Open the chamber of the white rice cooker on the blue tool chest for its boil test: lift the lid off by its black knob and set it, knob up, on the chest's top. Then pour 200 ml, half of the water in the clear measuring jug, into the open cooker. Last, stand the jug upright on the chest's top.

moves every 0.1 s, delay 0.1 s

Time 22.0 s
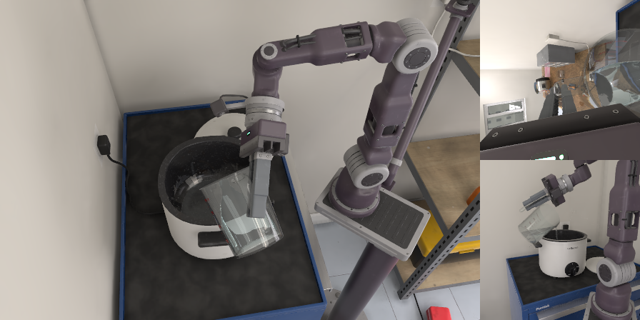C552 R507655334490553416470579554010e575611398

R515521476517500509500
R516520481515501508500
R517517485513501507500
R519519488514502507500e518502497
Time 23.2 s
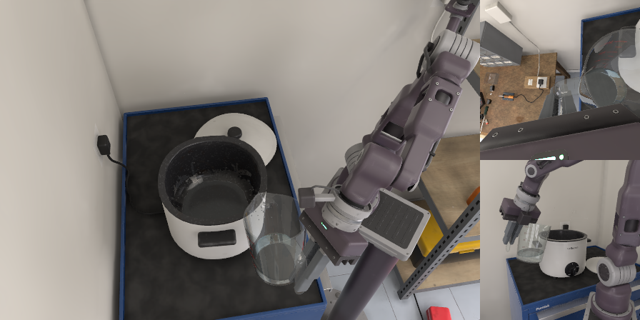C552 R525685320461585464459519589010e587613391

hold
R500500501
hold
hold
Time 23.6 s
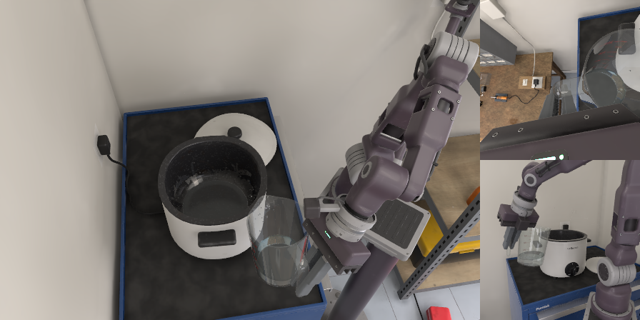C552 R525687319460585467459516590010e586613391

hold
hold
hold
hold
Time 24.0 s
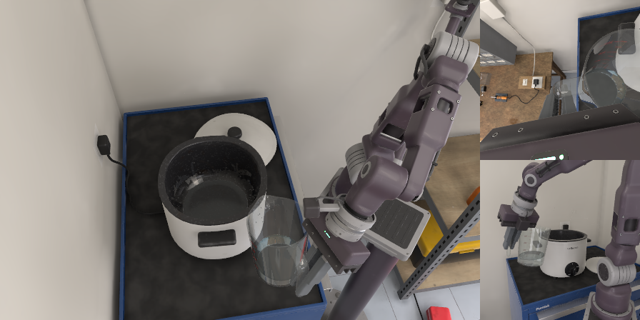C552 R525687320460585467459516590010e586613391

hold
hold
hold
hold
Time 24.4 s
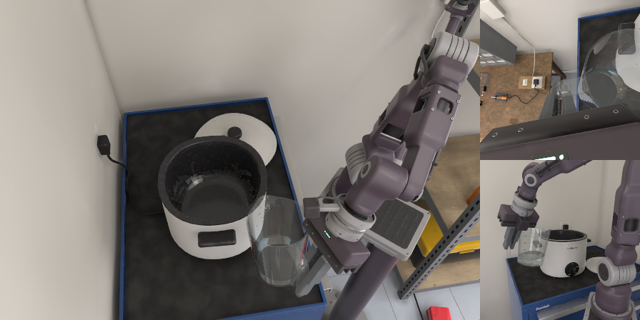C552 R525687320460585467459516590010e586613391

hold
hold
hold
hold
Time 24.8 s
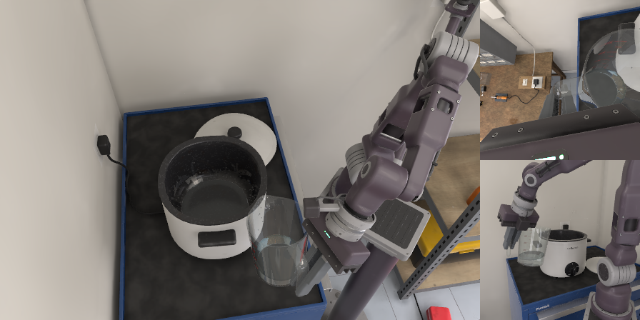C552 R525687320460585467459516590010e586613391

R500510501504501502500
R500522503507502503500
R501530503508503503500e490500486
R502532503508503503500e502503476
